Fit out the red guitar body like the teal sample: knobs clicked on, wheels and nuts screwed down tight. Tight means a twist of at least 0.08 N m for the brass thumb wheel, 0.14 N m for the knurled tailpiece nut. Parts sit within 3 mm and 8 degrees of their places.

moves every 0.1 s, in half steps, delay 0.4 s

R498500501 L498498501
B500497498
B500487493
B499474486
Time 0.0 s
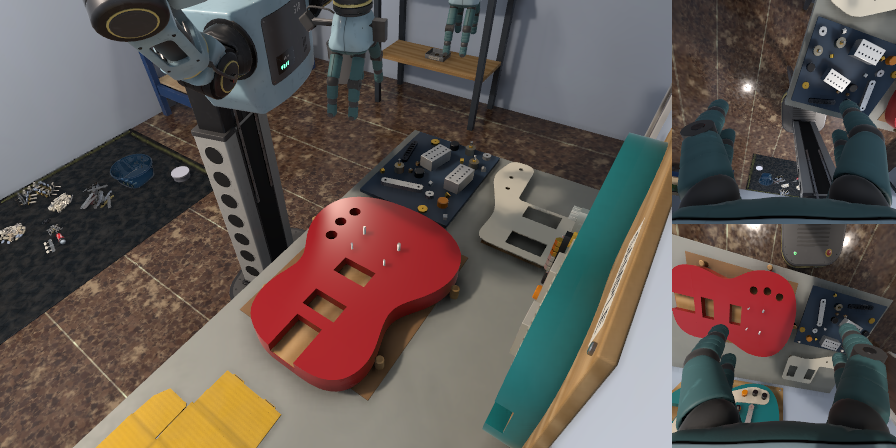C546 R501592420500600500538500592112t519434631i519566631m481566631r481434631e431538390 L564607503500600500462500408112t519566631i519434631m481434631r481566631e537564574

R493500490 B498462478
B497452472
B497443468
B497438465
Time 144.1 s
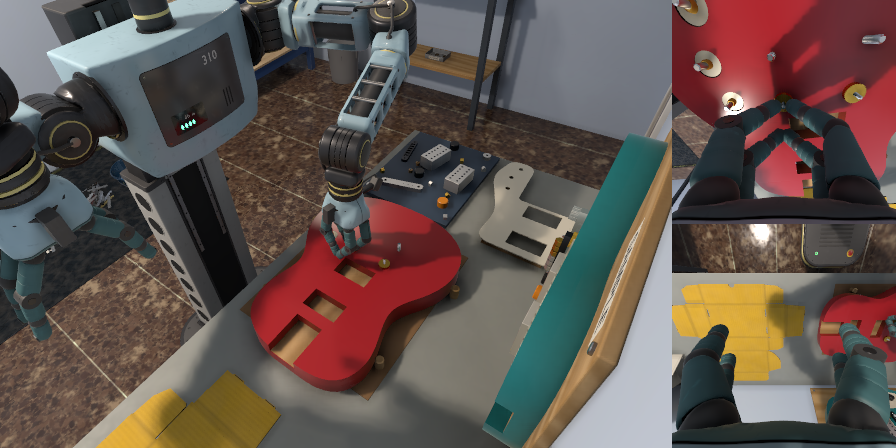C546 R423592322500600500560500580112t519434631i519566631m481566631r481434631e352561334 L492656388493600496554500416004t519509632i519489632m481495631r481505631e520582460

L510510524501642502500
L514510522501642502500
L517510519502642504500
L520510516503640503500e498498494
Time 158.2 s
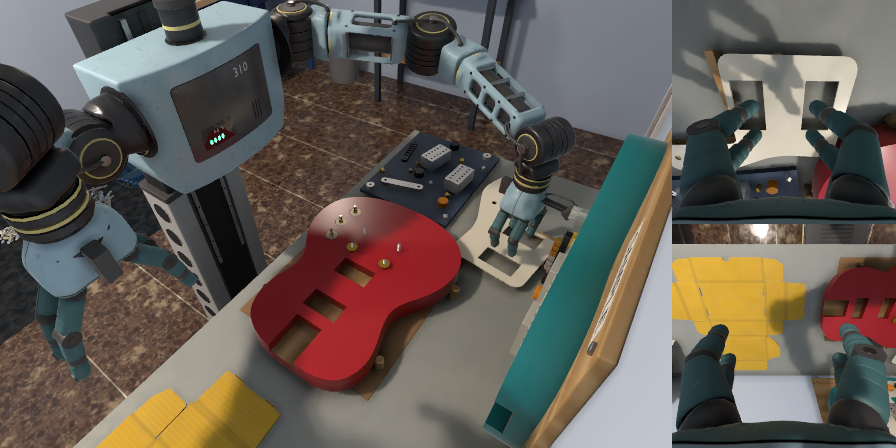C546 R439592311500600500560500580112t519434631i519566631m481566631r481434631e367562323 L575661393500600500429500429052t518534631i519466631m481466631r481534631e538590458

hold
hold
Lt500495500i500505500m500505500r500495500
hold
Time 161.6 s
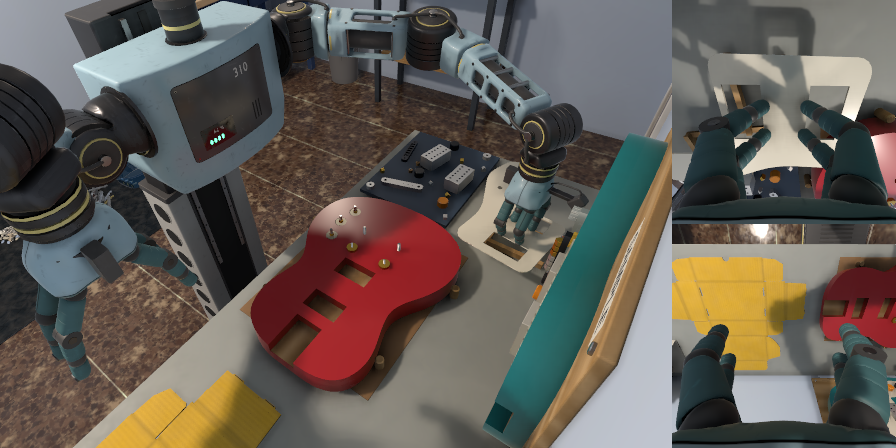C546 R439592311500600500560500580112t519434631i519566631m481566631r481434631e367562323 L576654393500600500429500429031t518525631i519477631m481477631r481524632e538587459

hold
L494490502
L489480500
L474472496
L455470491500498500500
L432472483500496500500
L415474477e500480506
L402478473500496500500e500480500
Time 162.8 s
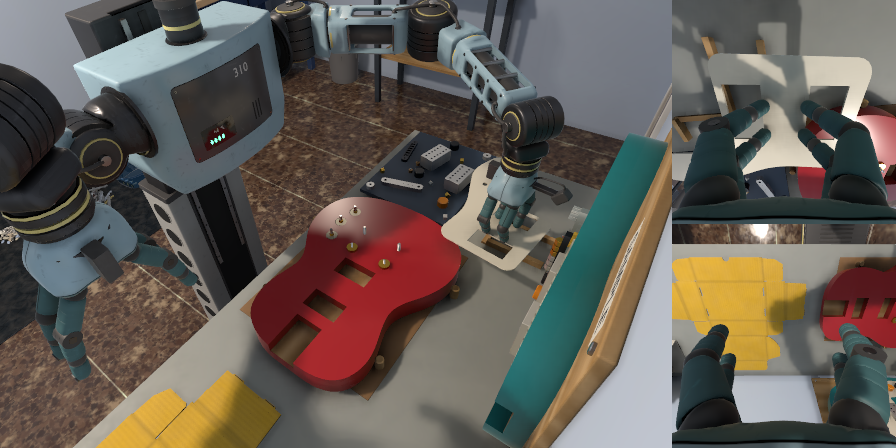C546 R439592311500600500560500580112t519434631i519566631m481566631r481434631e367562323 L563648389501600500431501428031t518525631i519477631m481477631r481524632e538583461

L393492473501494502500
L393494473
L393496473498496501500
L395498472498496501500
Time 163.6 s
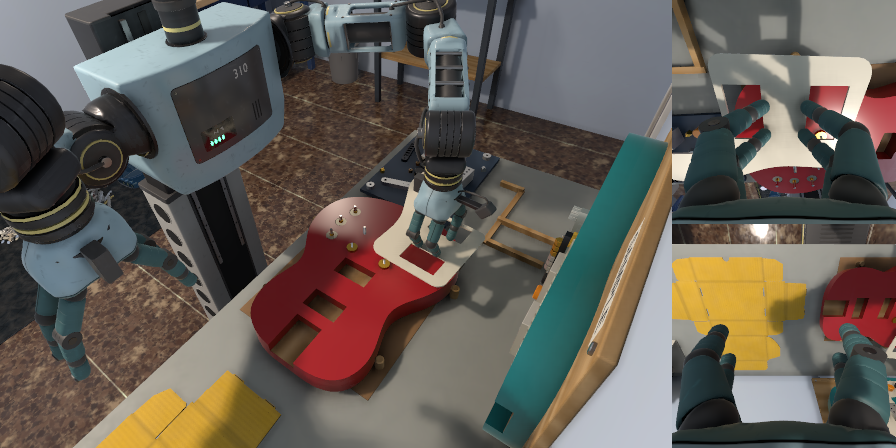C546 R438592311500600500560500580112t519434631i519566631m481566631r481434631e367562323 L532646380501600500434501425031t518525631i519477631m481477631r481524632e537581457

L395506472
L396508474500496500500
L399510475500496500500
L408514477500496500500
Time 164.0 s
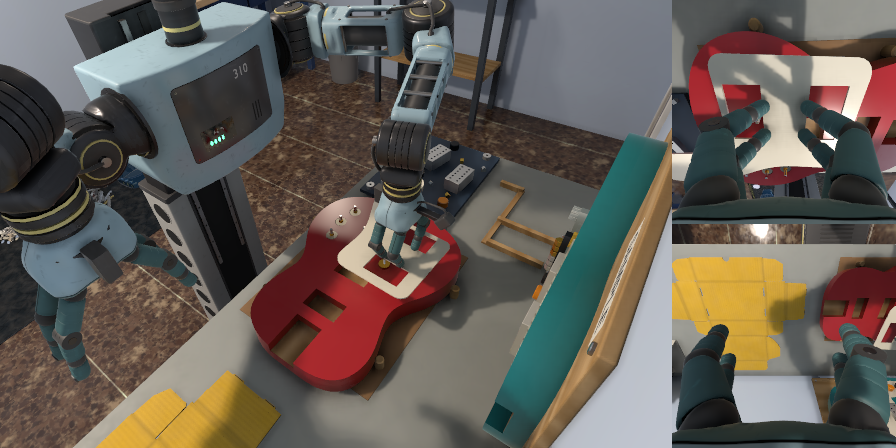C546 R438592311500600500560500580112t519434631i519566631m481566631r481434631e367562323 L513646375500600500437501423031t518525631i519477631m481477631r481524632e534580447

L420518479
L442520485
L462520492
L480514498
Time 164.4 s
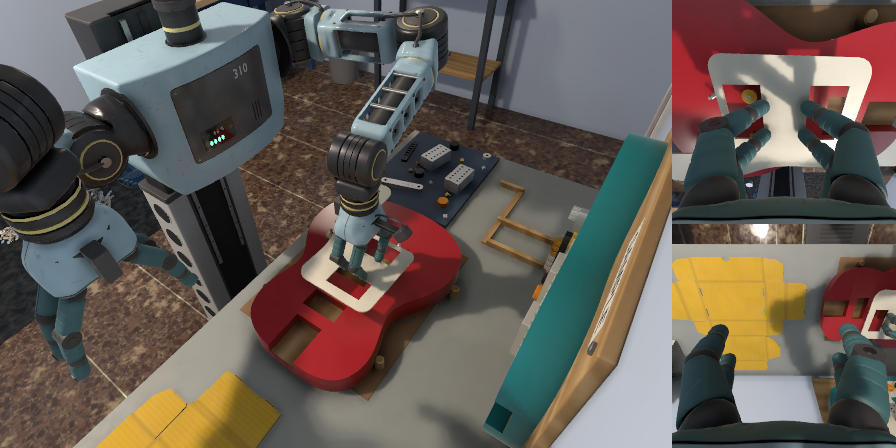C546 R438592311500600500560500580112t519434631i519566631m481566631r481434631e367562323 L497648370501600500439501421031t518525631i519477631m481477631r481524632e530581438

hold
L496502502
hold
L499498503500498500500
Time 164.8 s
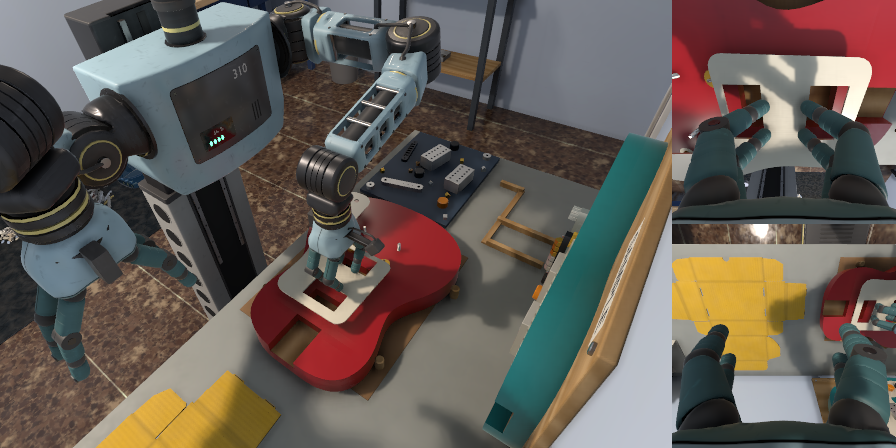C546 R438592311500600500560500580112t519434631i519566631m481566631r481434631e367562323 L489651368500600500439501421031t518525631i519477631m481477631r481524632e527583433

hold
hold
hold
hold
hold
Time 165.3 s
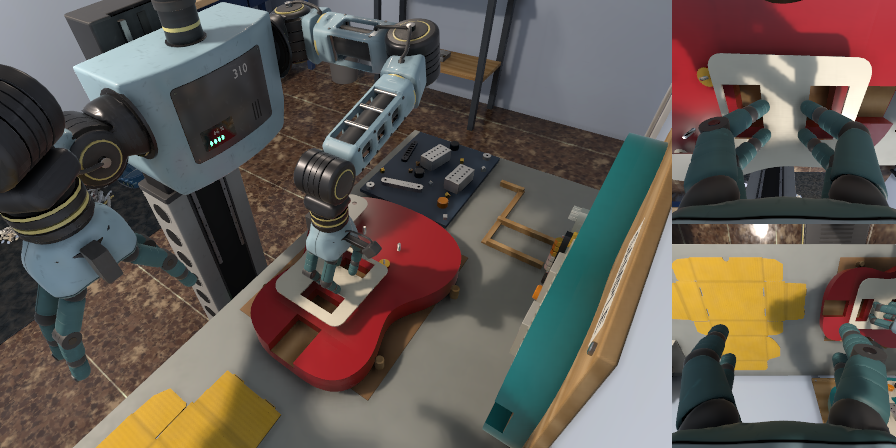C546 R438592311500600500560500580112t519434631i519566631m481566631r481434631e367562323 L489652367500600500440500420031t518525631i519477631m481477631r481524632e526583433

hold
L501502502
L503504503
L503506503
L503508503
L501508502
L499510503
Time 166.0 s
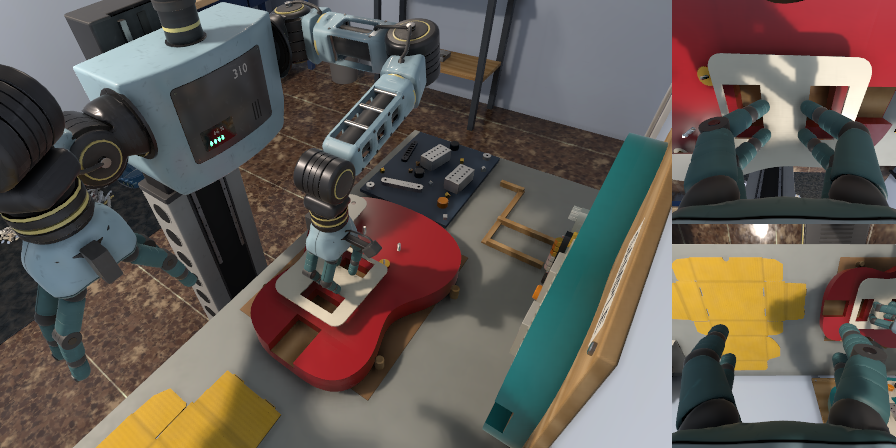C546 R438592311500600500560500580112t519434631i519566631m481566631r481434631e367562323 L489652367500600500440500420031t518525631i519477631m481477631r481524632e526583433

L499514503
L499518503e499504498
L500520504e496504495
L499520503
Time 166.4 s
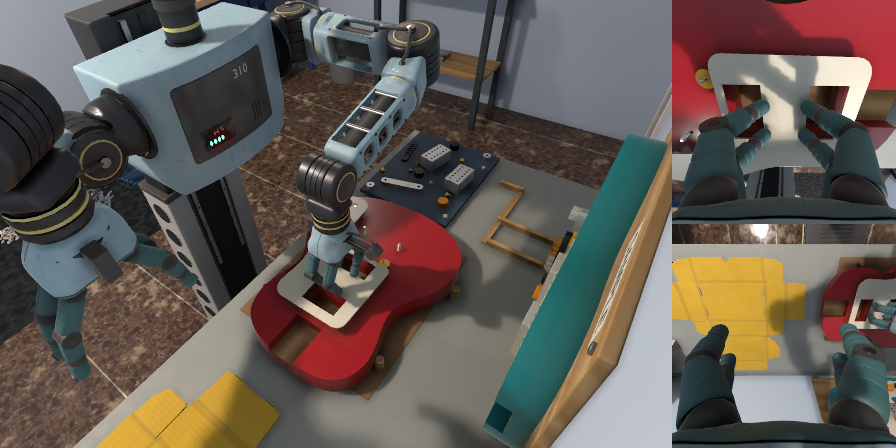C546 R438592311500600500560500580112t519434631i519566631m481566631r481434631e367562323 L489653367500600500440500420031t518525631i519477631m481477631r481524632e526584433

L499516503
hold
hold
hold
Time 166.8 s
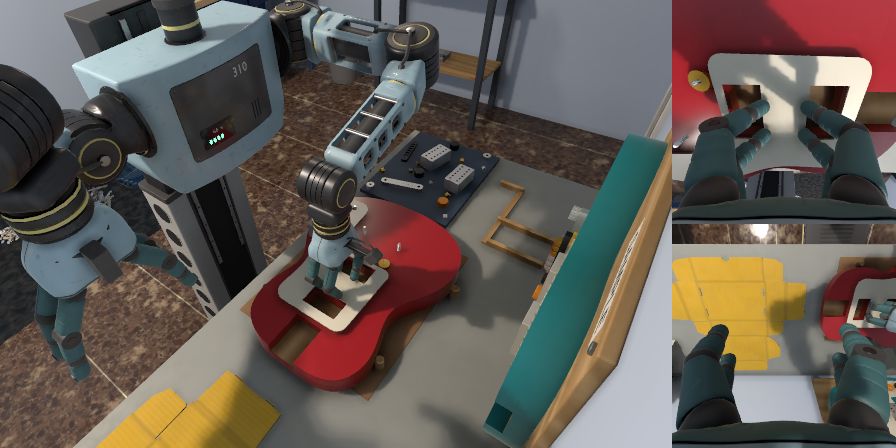C546 R438592311500600500560500580112t519434631i519566631m481566631r481434631e367561323 L489656367500600500440500420031t518525631i519477631m481477631r481524632e526585432

hold
Lt500496499i500510497m500510497r500489497
Lt500502500i500500499m500500499r500499499
Lt500506501i500493500m500493500r500506500
Lt500507501i500491500m500491500r500507500
Lt500505500r500508500
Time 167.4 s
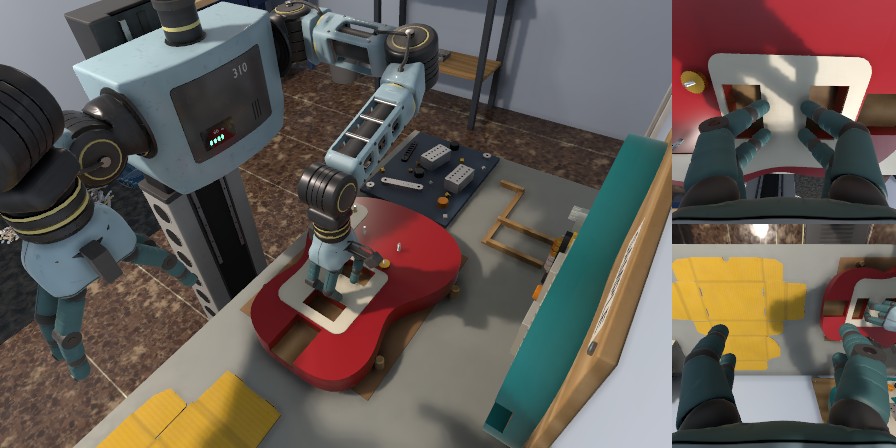C546 R438592311500600500560500580112t519434631i519566631m481566631r481434631e367562323 L489658367500600500440500420031t518525631i519477631m481477631r481524632e526585432

Li500496500m500496500r500507500
Lr500503500
Lr500499500
L500490504
L502480506
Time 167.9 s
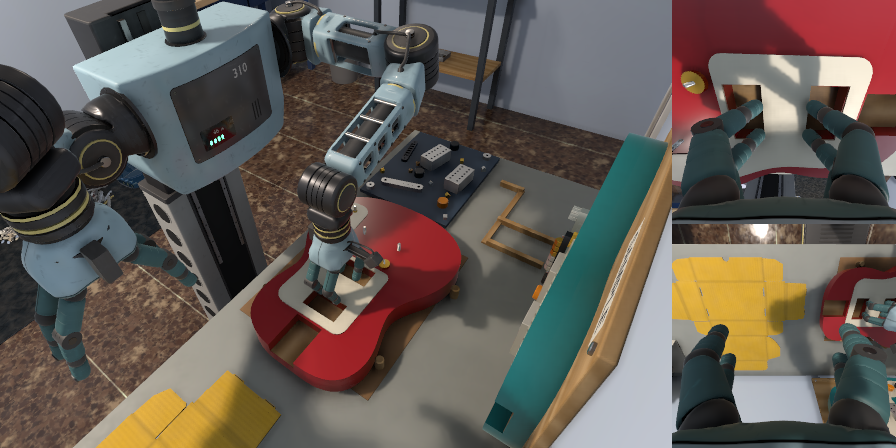C546 R438592311500600500560500580112t519434631i519566631m481566631r481434631e367562323 L489658367500600500440500420046t518531631i519469631m481469631r481532631e526585432

L512466512498496501500
L525458524498488501500
L553458545500472500500
L580464568500458500500
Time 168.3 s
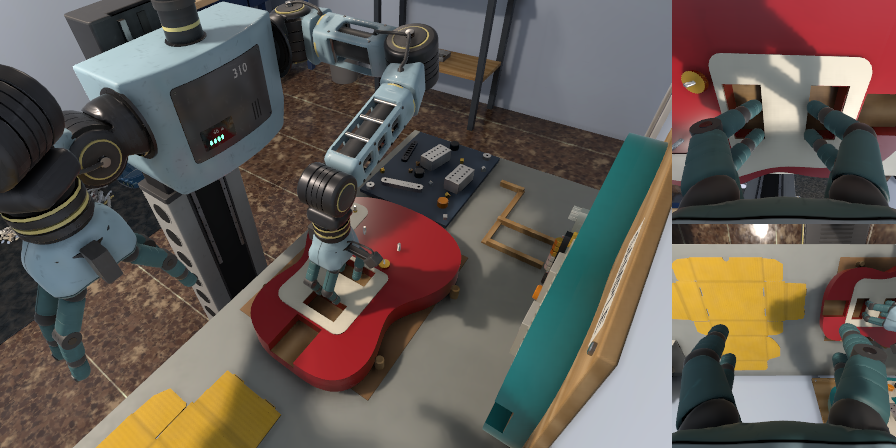C546 R438592311500600500560500580112t519434631i519566631m481566631r481434631e367562323 L489657367500600500440500420046t518531631i519469631m481469631r481531631e526585432

L604472589500446500500
L619480600500440500500
L626486606503436501500
L629490607503434501500
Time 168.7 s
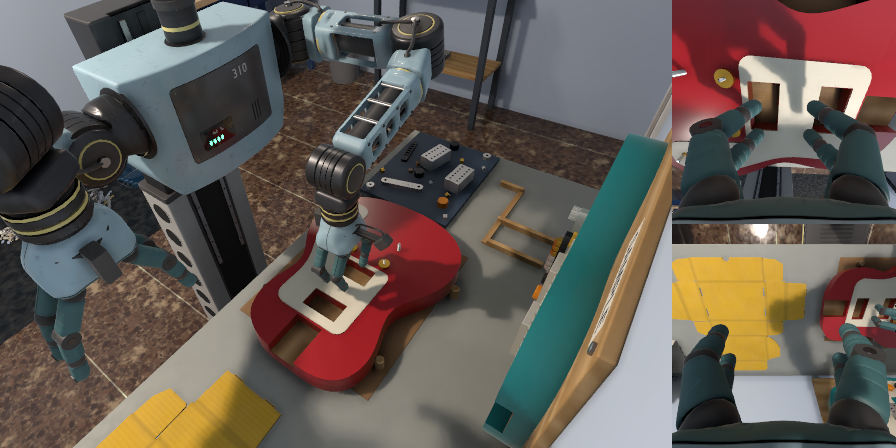C546 R438592311500600500560500580112t519434631i519566631m481566631r481434631e367562323 L496651373500600500450500414046t518531631i519469631m481469631r481531631e531581440

L629494607503434501500
L631496608502432499500e507496627
L633500607502432499500e499500622
L636502608502432499500e491502610
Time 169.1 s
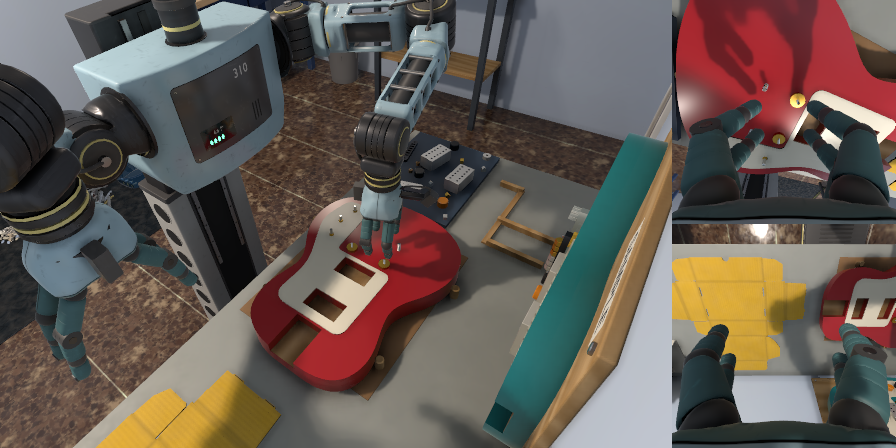C546 R439592311500600500560500580112t519434631i519566631m481566631r481434631e367562323 L513648386500600499477499403046t518531631i519469631m481469631r481531631e537580455

L636504608502434499500e487506599
L636508608502434499500
L638512607502434499500
L636516608502434499500
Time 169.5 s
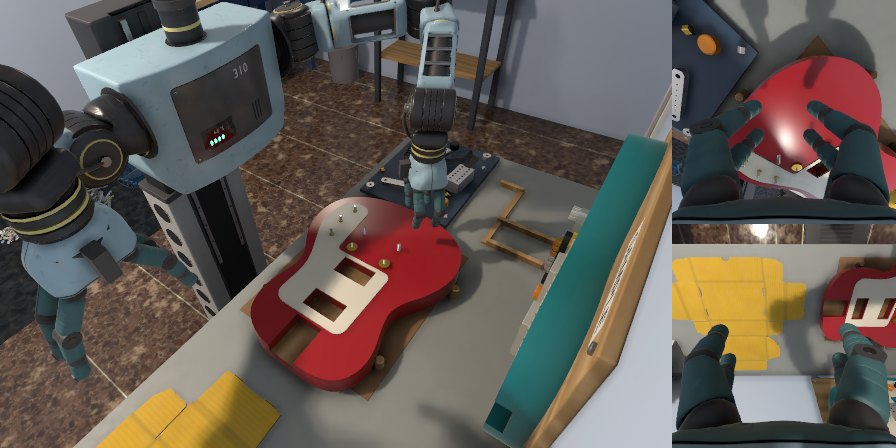C546 R438592311500600500560500580112t519434631i519566631m481566631r481434631e367562323 L536647405499600499518499402046t518531631i519469631m481469631r481531631e539580481

L627520601502440499500
L611522590501446497500
L585526569501460497500
L559526547501472497500
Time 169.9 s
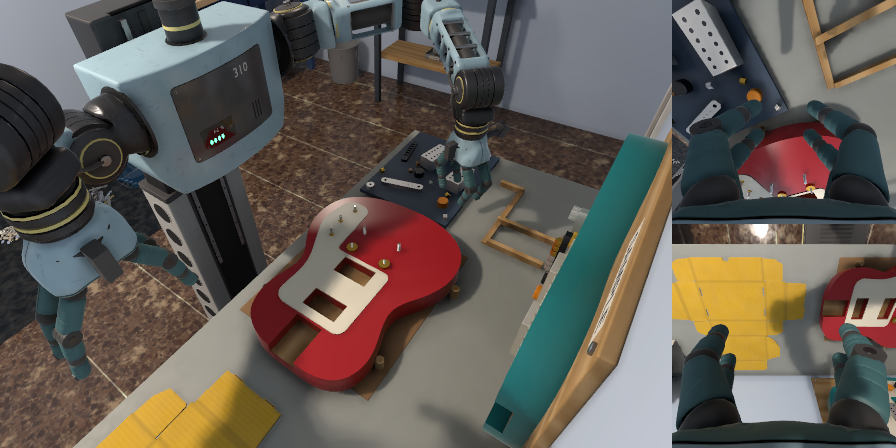C546 R439592311500600500560500580112t519434631i519566631m481566631r481434631e367562323 L558649421499600499551500414046t518531631i519469631m481469631r481531631e536582494

L533520527501484497500
hold
hold
hold
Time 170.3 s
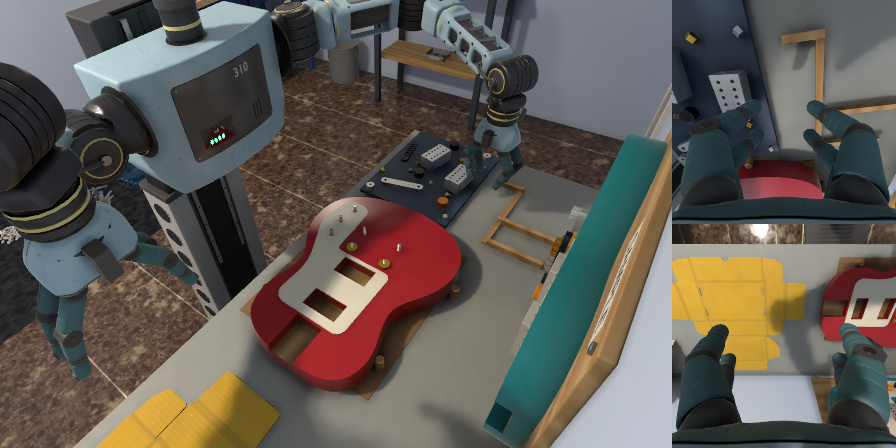C546 R439592311500600500560500580112t519434631i519566631m481566631r481434631e367562323 L572652432499600499570500429046t518531631i519469631m481469631r481531631e535583498

hold
B499500500
B490500500
B475500500
B461500500
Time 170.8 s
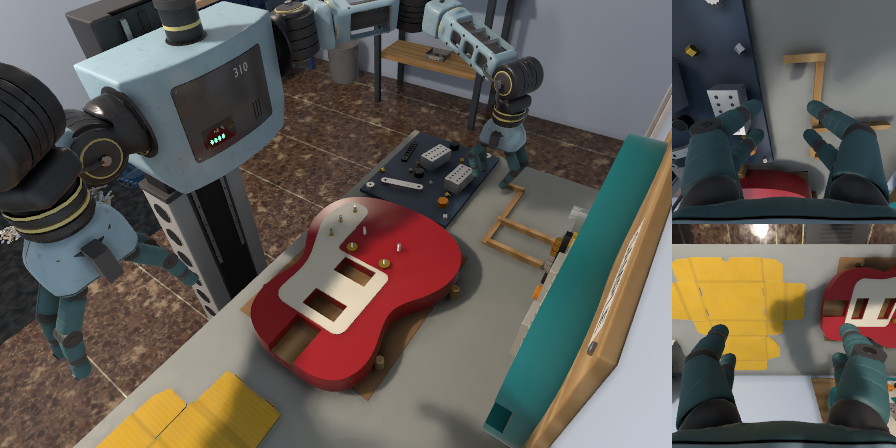C546 R439592311500600500560500580112t519434631i519566631m481566631r481434631e367562323 L575654435500600500574500432046t518531631i519469631m481469631r481531631e534584498

B457500500
B463500500
B479500500
hold
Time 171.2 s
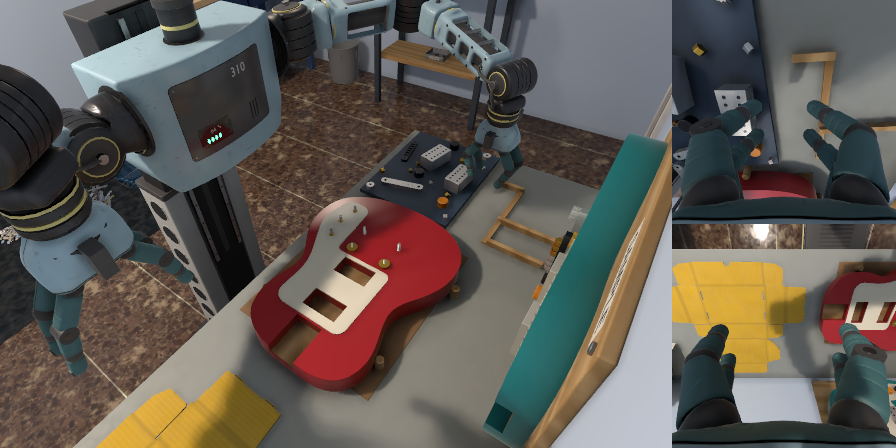C546 R435593314499600501560500580112t519434631i519566631m481566631r481434631e363562325 L571655438499600500573501432046t518531631i519469631m481469631r481531631e531584501

hold
hold
hold
hold
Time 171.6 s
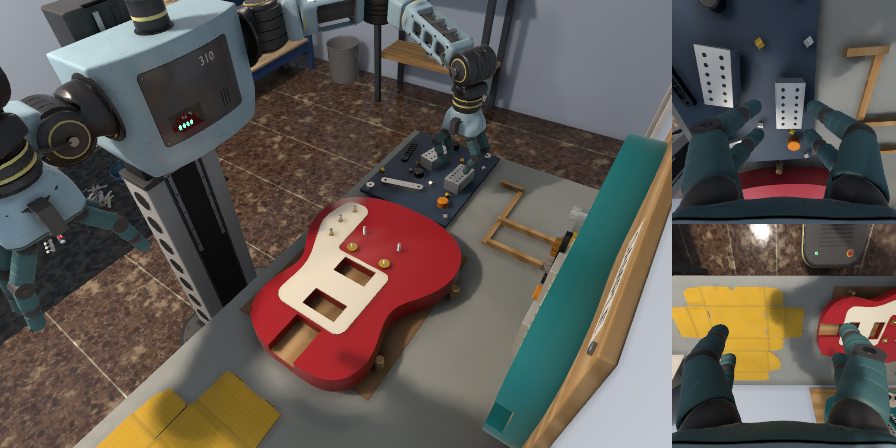C546 R421591324501600499560500580112t519434631i519566631m481566631r481434631e352562334 L558653447501600499573499432046t518531631i519469631m481469631r481531631e519584510

hold
hold
hold
hold
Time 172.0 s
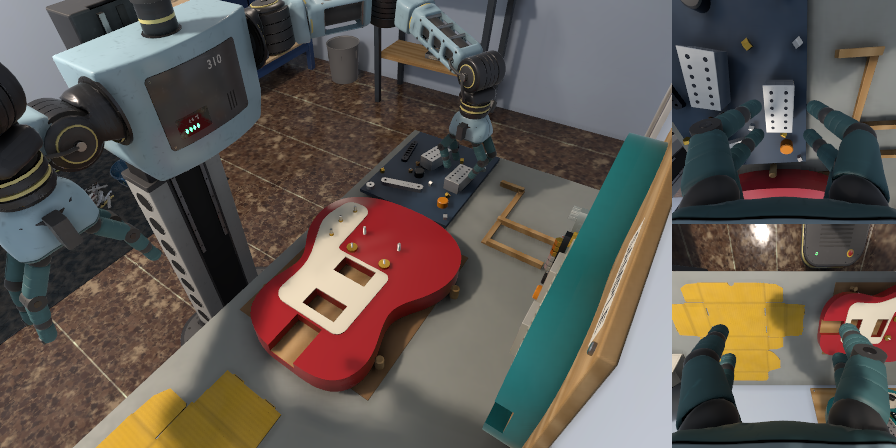C546 R424592322500600500560500580112t519434631i519566631m481566631r481434631e352562334 L561655445500600500573500432046t518531631i519469631m481469631r481531631e520584509

hold
hold
hold
hold
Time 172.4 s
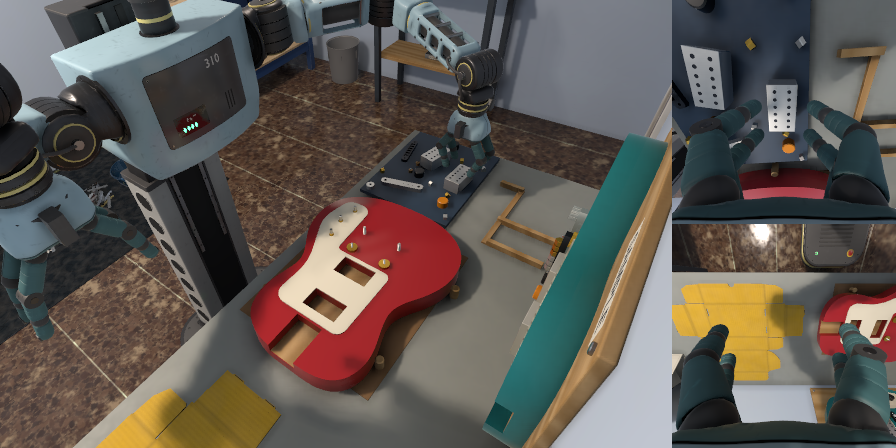C546 R424592322500600500560500580112t519434631i519566631m481566631r481434631e352562334 L560655446500600500573500432046t518531631i519469631m481469631r481531631e520584509

hold
hold
hold
hold
